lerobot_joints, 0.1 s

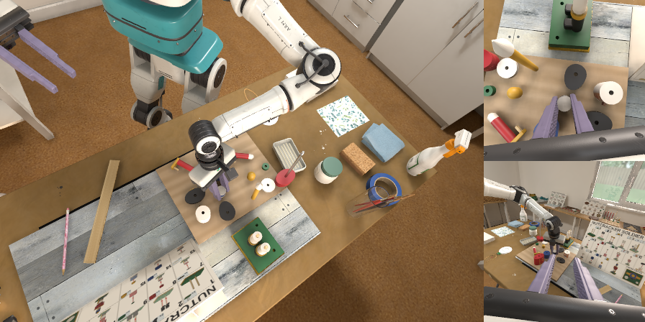R joints 122 39 -130 114 16 22 81, 427 44 337, 6 91 -40, 100 -6 0, 40. L joints 48 72 -70 110 -123 82 117, 398 428 38, 7 25 -97, 97 -25 1, 26. Torso joints 358. Base. Camera 635 518 801, -43 -9 -90, -43 90 11
{"right_j1.pos": 122.3, "right_j2.pos": 39.1, "right_j3.pos": -130.0, "right_j4.pos": 114.0, "right_j5.pos": 16.3, "right_j6.pos": 22.1, "right_j7.pos": 80.7, "right_grip.pos": 31, "left_j1.pos": 48.2, "left_j2.pos": 71.5, "left_j3.pos": -70.2, "left_j4.pos": 109.9, "left_j5.pos": -123.1, "left_j6.pos": 81.5, "left_j7.pos": 116.7, "left_grip.pos": 21, "t1.pos": 357.5, "forward.pos": 0.0, "left.pos": 0.0, "turn_left.pos": 0.0}

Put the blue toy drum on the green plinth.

{"right_j1.pos": 122.3, "right_j2.pos": 39.1, "right_j3.pos": -130.0, "right_j4.pos": 114.0, "right_j5.pos": 16.3, "right_j6.pos": 22.1, "right_j7.pos": 80.7, "right_grip.pos": 31, "left_j1.pos": 48.7, "left_j2.pos": 72.0, "left_j3.pos": -69.7, "left_j4.pos": 110.6, "left_j5.pos": -122.4, "left_j6.pos": 82.3, "left_j7.pos": 116.6, "left_grip.pos": 0, "t1.pos": 357.6, "forward.pos": -0.1, "left.pos": 0.0, "turn_left.pos": 0.0}
